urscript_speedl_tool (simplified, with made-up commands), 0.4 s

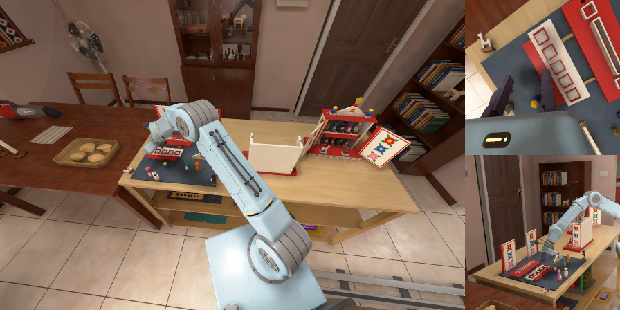R -411 599 583, -51 81 28, 43 -4 90, 50. Base. Head -19 49. Camera 709, 0 76 65, 100 0 0

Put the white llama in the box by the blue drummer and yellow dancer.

speedl(in_tool([0.037, -0.164, 0.159, 0.05, 0.09, 0.06]), a=5)
rq_move(79)
set_base([0.000, 0.000, 0.000])
set_head([0.00, 0.00])
